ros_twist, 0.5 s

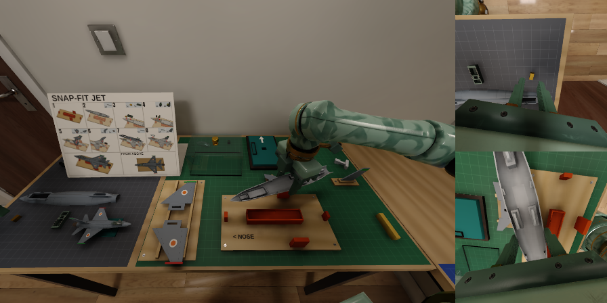R 407 -265 903, 1 0 -100, -100 -6 -1, 51. L 567 535 865, 1 0 -100, 49 87 0, 26. Base. Camera 185 -23 1287, 70 -20 -68, -28 -96 0

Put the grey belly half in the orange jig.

right_twist: {linear: {x: -0.078, y: 0.118, z: -0.051}, angular: {x: 0.00, y: 0.01, z: -0.56}}
right_gripper: {position: 0.046}
left_twist: {linear: {x: 0.000, y: 0.000, z: 0.000}, angular: {x: 0.00, y: 0.00, z: 0.00}}
left_gripper: {position: 0.026}
cmd_vel: {linear: {x: 0.000, y: 0.000}, angular: {z: 0.000}}
